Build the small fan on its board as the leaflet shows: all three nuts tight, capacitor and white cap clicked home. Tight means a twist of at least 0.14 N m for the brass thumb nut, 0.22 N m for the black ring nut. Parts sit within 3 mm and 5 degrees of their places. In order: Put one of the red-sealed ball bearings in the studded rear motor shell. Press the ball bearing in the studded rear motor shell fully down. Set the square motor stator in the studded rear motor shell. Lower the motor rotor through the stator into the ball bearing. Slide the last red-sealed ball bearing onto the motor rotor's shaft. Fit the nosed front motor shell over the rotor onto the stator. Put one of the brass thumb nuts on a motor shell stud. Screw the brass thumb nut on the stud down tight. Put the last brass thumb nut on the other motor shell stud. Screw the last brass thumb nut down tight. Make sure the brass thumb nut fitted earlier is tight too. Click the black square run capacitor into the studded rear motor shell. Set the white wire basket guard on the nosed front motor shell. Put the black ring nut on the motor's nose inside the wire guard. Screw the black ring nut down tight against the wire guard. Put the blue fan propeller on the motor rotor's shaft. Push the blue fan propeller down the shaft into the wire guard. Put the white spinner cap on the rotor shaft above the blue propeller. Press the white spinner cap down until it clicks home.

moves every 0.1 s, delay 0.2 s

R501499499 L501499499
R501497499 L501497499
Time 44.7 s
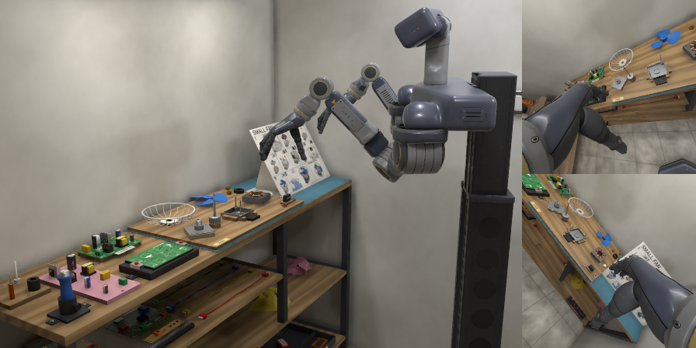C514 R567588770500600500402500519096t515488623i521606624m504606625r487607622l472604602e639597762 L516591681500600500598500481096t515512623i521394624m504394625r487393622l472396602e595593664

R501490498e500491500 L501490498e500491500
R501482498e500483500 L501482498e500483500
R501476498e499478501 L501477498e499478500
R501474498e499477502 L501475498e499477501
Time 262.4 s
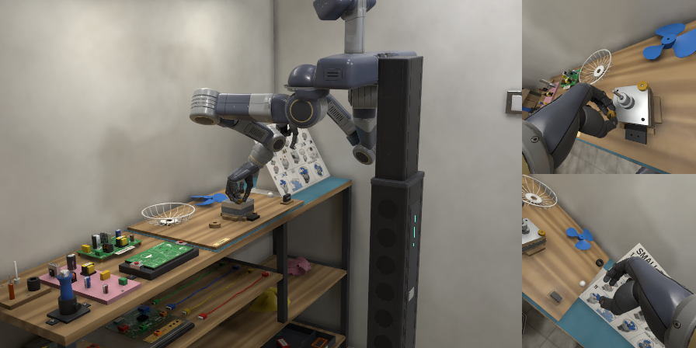C514 R522605796500600500406500534029t515525624i524569625m506569625r490541566l479539559e600610793 L480638729501600500600499492011t517465623i523439625m505440624r490460562l479460556e459552679

L500499499500535500500t500491497i499504499m500504499r500500499l500500499e498477473
Lt500499500i499500500m499500500r500500501l500500501
L500499500501490500500t500501500i499498500m499499500
L500499500501468500500t500502500m500498500e501520522
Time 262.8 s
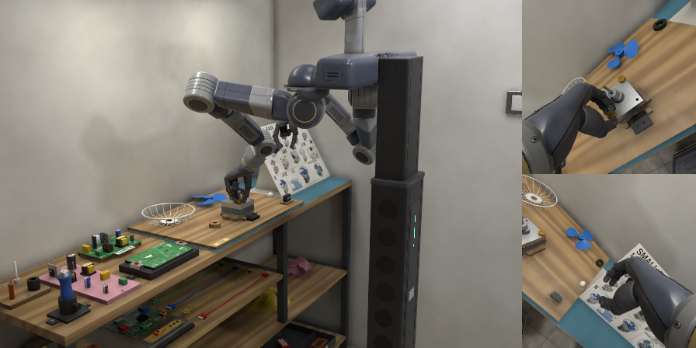C514 R522605796500600500406500534029t515525624i524569625m506569625r490541566l479539559e600610793 L480638728500600499579499438013t517466624i523438625m506439625r490460559l479460554e458540666

L500500500500456500500r500500501
L501500500500453500500e507530532
L501500499500452500500t500498499m500500499
L501500499499452500500e508528523
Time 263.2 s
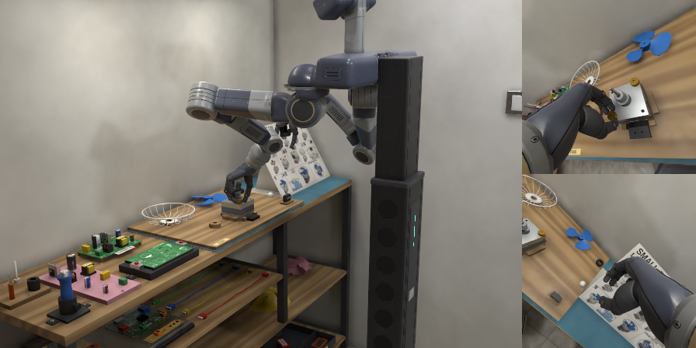C514 R522605796500600500406500534029t515525624i524569625m506569625r490541566l479539559e600610792 L480638728501600500599499483017t516469624i523437625m506437625r490460561l479460555e458547674

L501500499499452500500e508524519
L501499499500453500500e508520515
L501500499500465500500t499503501i501503501m501502502r500500505l500501505e506511511
L500500499
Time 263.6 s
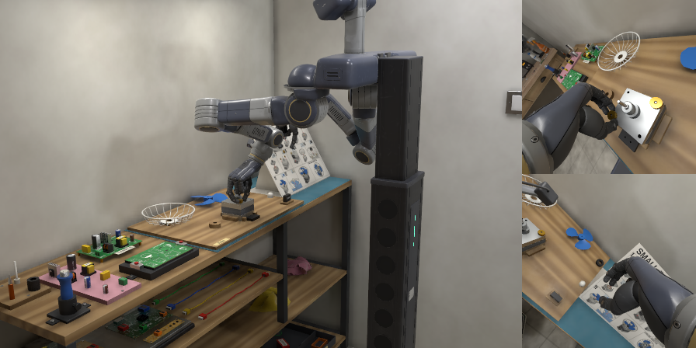C514 R522605796500600500406500534029t515525624i524569625m506569625r490541566l479539559e600610793 L480638728501600500584499554016t516468623i523437625m506438624r490460561l479460555e461559684

L500500499500510500500t499500501i501500500m500498501
L500499499500532500500t500492498i499502498m500500498r500499499l501500499e496484495
L501499499500544500500t501486496i499505497m499504497r500500497l501500497
L501499499500547500500t502480493i498510497m499509496e493476485
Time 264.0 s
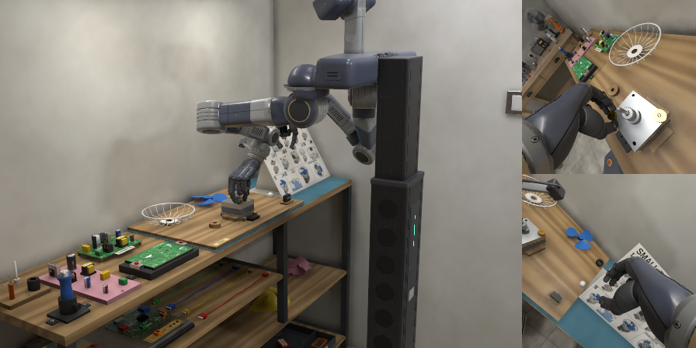C514 R522605796500600500406500534029t515525624i524569625m506569625r490541566l479539559e600610793 L480638729501600500585500553016t515468624i524438625m506438625r490460566l479461559e462559685

L500499498501548500500t501481493i499510497m500509497r500500497l501500497e494472481
L500499498501548500500t501482494r500500497
L500499499500547500500l500500498e494473470
L500499499500547500500r499500497l500500498
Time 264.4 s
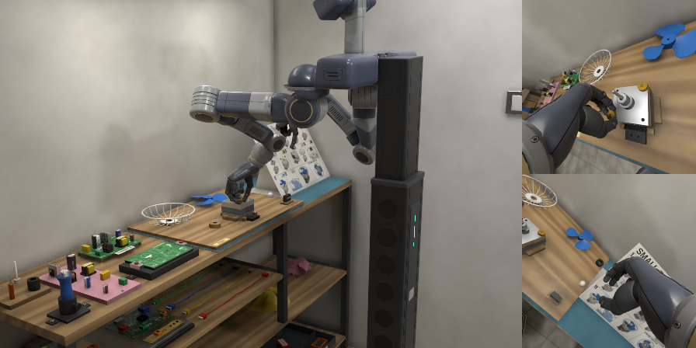C514 R522605796500600500406500534029t515525624i524569625m506569625r490541566l479539559e600610793 L480638729501600500600499492011t516466623i524440625m506440624r491460562l479461556e460550680

L500499499501535500500t500491497i499504499m500504499r500500499l500500499
Lt500500499i500499500m499500500r500500501l500500501
L500499500500490500500t500501500i500499500m500499500
L500500500500468500500t500502500i500498500m500498500
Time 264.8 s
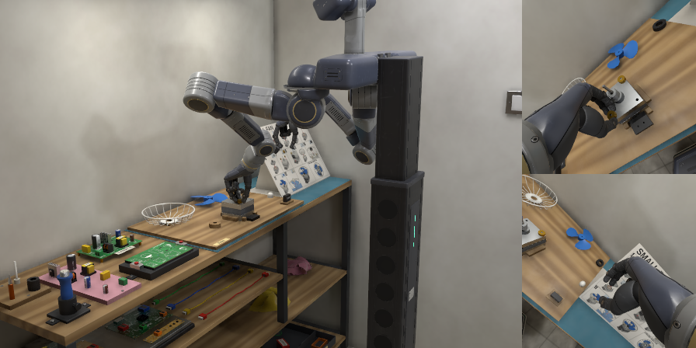C514 R522605796500600500406500534029t515525624i524569625m506569625r490541566l479539559e600610793 L480638728500600500579500438012t516466624i524440625m507439624r490460560l479461554e458540667

L501500500500455500500e503531531
L501500499500452500500l501500500
L501500499500452500500e507528527
L501500499500452500500t500499500
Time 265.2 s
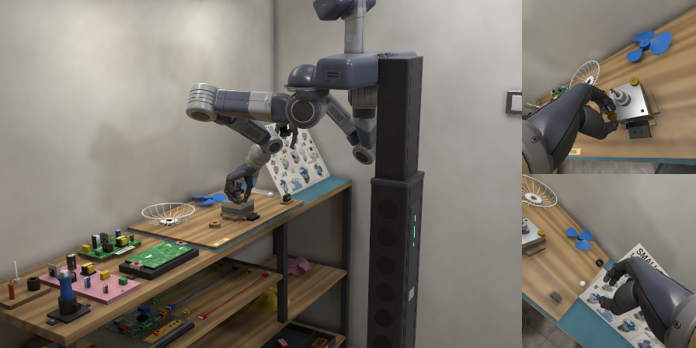C514 R522605796500600500406500534029t515525624i524569625m506569625r490541566l479539559e600610793 L480638729501600500599499483017t516469624i524438625m506437625r491460561l479461555e458548673

L501499499499453500500e509524520
L501500498499453500500
L501500499500465500500t499499500i499500500r500500505l500500504e506511511
L501500499500486500500t500491498i499504499m500504499r499499503l500500503
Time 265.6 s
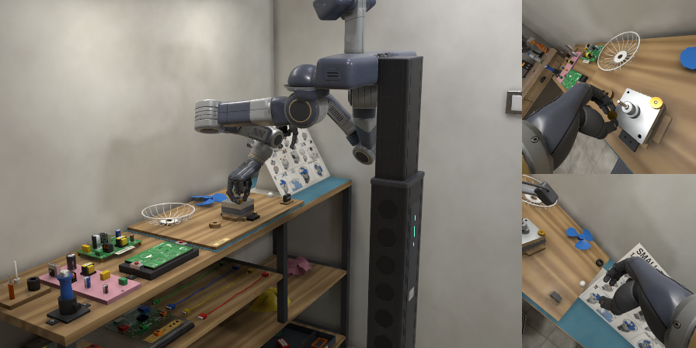C514 R522605796500600500406500534029t515525624i524569625m506569625r490541566l479539559e600610793 L480638728501600500579500561017t516469624i524437625m506437625r491460561l479461555e462563685

L500499499500510500500t501484495i498508498m500507498r499499499l500499499
L500499499500532500500t501491498i499505499m500503499r500500497e495483494
L500499498501544500500t501490497i499505499m500503499r500500497
L499499499501547500500t501488496i499506498m500504498r500500497l500500498e492474483
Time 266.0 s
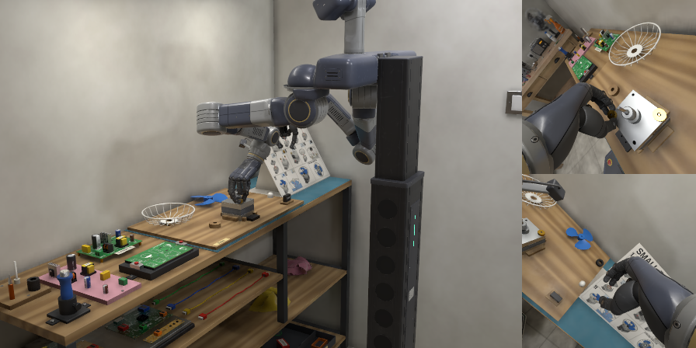C514 R522605796500600500406500534029t515525624i524569625m506569625r490541566l479539559e600610793 L480638729501600500580499560012t516466623i523438625m506439624r490459563l479460557e463562686

L499499499500547500500t501486495i499508497m500505497l500500498
L500499499500547501500t501484494i499508497m499506497r500499497l500499498e493472476
L500499500501547500500t501483494r500499497l500499498
L500499500501547500500t501482494i499509498m500507498l500499498e496468467
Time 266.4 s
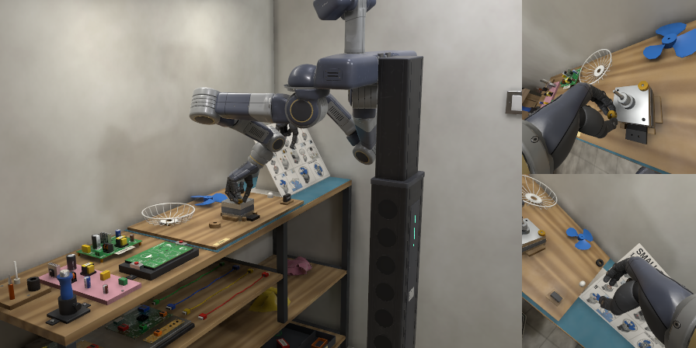C514 R522605796500600500406500534029t515525624i524569625m506569625r490541566l479539559e600610793 L480638728501600500600499492012t516466623i523439625m506440624r490460559l479460554e459552679

L500499499501536500500r500499498l500499498
L501499499500517500500i499509497
hold
Lt500485494r499499499
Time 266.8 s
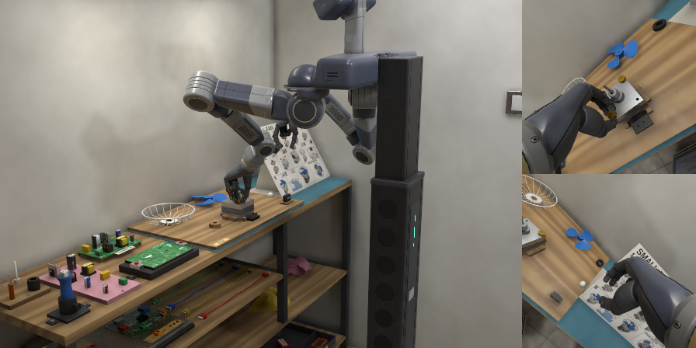C514 R522605796500600500406500534029t515525624i524569625m506569625r490541566l479539559e600610793 L480638728500600500578500437011t516465624i524439625m506440624r490458556l478459551e458540667

Lt500485495i498508498m500506498
L501499500501499500500t500492498i499504499m500503499
L501499500501497500500t501500500i501500500m500501500r501501500
L501500500500486500500t501501500i500498500m500499500
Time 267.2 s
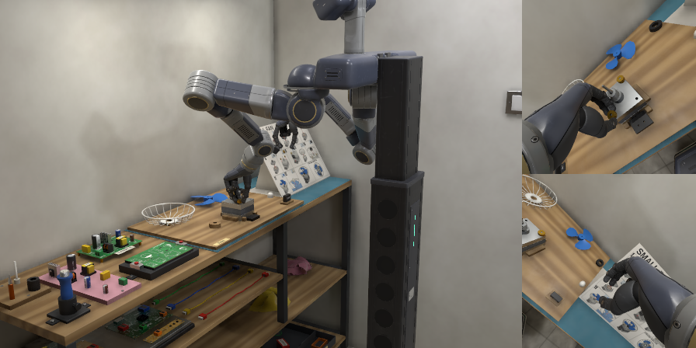C514 R522605796500600500406500534029t515525624i524569625m506569625r490541566l479539559e600610793 L480638728500600500578500437011t515466624i524439625m506440625r490457556l478458551e458539666

L501500501500468500500t501502500i500497500m500497500e501520525
L501500501500456500500
L501500500499453500500e506529531
L500500498499452500500
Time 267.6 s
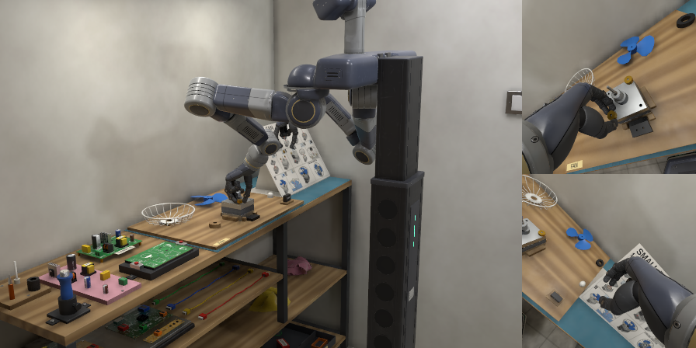C514 R522605796500600500406500534029t515525624i524569625m506569625r490541566l479539559e600610793 L480638729501600501594500465017t516469624i524437625m506437625r491458556l478458551e458544671

L500499498500452500500e508526522
L501500498500452500500
L501500499499453500500e508522515
L501500499499465500500t499499500i499501500r499501510l501503509e505508511
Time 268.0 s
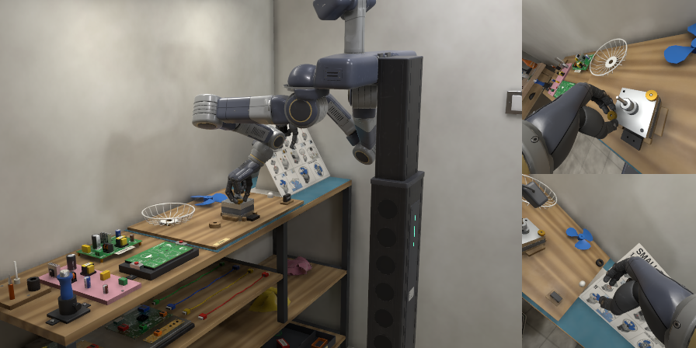C514 R522605796500600500406500534029t515525624i524569625m506569625r490541566l479539559e600610793 L480638729501600501593499537018t516469624i524436625m506436625r491458556l478458551e461556682

Lt500492498i499504499m500503499r499501509l501502508
L500499499500511500500t501485496i498508498m499507498r500500504l501501503
L500500499500533500500t502480493i499509497m499509497r500500497l501500497e496484495
L500499498501544500500i499509497r500500497l501500497
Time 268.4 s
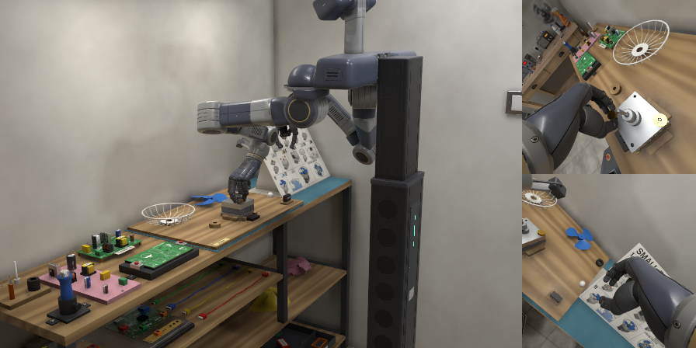C514 R522605796500600500406500534029t515525624i524569625m506569625r490541566l479539559e600610793 L480638729501600500572500569014t516467624i524438625m506438624r490460564l479461558e463562687

L500499498501547500500t501482493i499510497m500507497r500500497l500500498e494476485
L499499499500547500500r500499497l500500498
L499499499500547500500l500499498e493471475
L500499499501547500500i498509497r500499497l500499498
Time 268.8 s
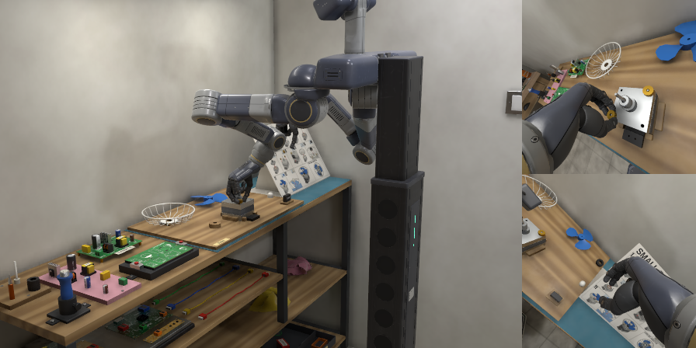C514 R522605796500600500406500534029t515525624i524569625m506569625r490541566l479539559e600610793 L480638728501600500600499501011t516465624i524439625m506440624r490459559l479461554e460551680

L500499499501547500500e496472466
L500499499501535500500t500491497i499504499m500503499r500500499e497482469
Lt500501500i501500500m500501500r500500501l500501501
L500499500500490500500t500502500i500499500m500499500
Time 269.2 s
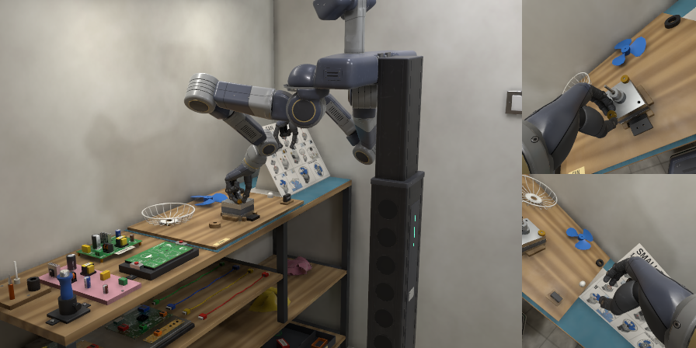C514 R522605796500600500406500534029t515525624i524569625m506569625r490541566l479539559e600610792 L480638728501600500582499443011t516465623i524439625m506440624r490458557l479460552e458541670

L500500501500468500500t500502500i500498500m500497500r500500501
L501500500500456500500e503531530
L501500499500452500500i500499500m500499500e506528533
L501500499500452500500
